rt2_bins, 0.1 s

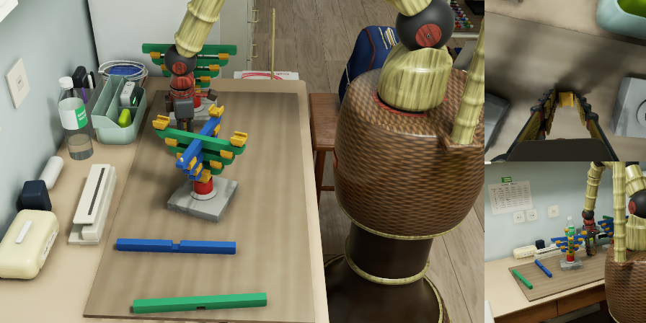R 608 -117 40, 2 -8 -100, 13 -99 8, 41. Camera 493 1158 955, -3 -79 -61, -100 4 0

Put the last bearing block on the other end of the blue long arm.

0 128 128 128 126 128 128 252
